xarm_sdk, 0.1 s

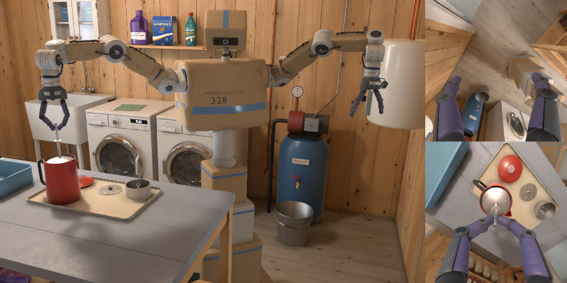R 236 -740 286, 0 -1 -100, 0 100 -1, 4, tips 0 -11 146, 0 9 146. L 448 451 296, 0 0 -100, 0 -100 0, 126, tips 0 75 146, 0 -74 147. Camera 1674 -679 649, -89 33 -30, 35 94 1
right.set_servo_cartesian([236.0, -739.8, 286.2, -179.6, 0.0, -179.9])
right.set_gripper_position(25)
right.move_thumb(0.0, -11.0, 145.5)
right.move_index(0.0, 9.3, 145.7)
left.set_servo_cartesian([447.8, 451.1, 295.6, -179.9, 0.0, 0.1])
left.set_gripper_position(850)
left.move_thumb(0.0, 74.5, 146.0)
left.move_index(0.0, -74.1, 146.5)

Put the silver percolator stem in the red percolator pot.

right.set_servo_cartesian([236.2, -739.6, 250.5, -179.6, 0.1, -180.0])
right.set_gripper_position(0)
right.move_thumb(0.0, -0.9, 141.6)
right.move_index(0.0, -4.8, 139.4)
left.set_servo_cartesian([447.8, 451.0, 295.5, -180.0, 0.0, 0.1])
